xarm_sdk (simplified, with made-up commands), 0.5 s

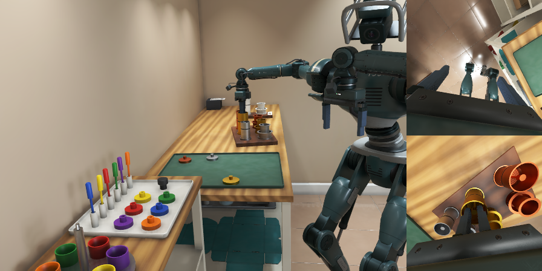R 121 -705 140, 1 0 -100, -83 -56 -1, 16. L 391 143 252, 0 0 -100, 0 -100 0, 110. Base. Camera 1285 824 536, -49 -83 -26, -85 52 -7
right.set_servo_cartesian([120.8, -705.4, 140.1, -179.4, -0.6, -55.7])
right.set_gripper_position(120)
left.set_servo_cartesian([391.3, 142.9, 251.6, 180.0, 0.0, 0.0])
left.set_gripper_position(850)
base.move(0.0, 0.0, 0.0)

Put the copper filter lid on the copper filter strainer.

right.set_servo_cartesian([195.0, -682.0, 160.5, -179.4, -2.0, -55.1])
left.set_servo_cartesian([391.3, 143.0, 251.7, 180.0, 0.0, 0.0])
